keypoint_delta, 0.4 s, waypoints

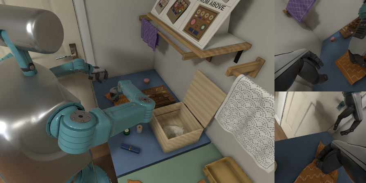R -137 794 793, 0 100 1, -61 -1 79, 2, tips 16 44 119, 20 60 122, 4 62 122. L -228 702 906, 12 98 13, -65 18 -74, 29, tips 15 -25 124, 21 -69 125, 4 -69 125. Base. Camera 807, 1 67 75, 100 -2 0

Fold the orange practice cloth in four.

R501503499506500493493500508t500492504i500502502m500501502 L500500500497501497503500504t500500500i500500500m500500500 B500500500
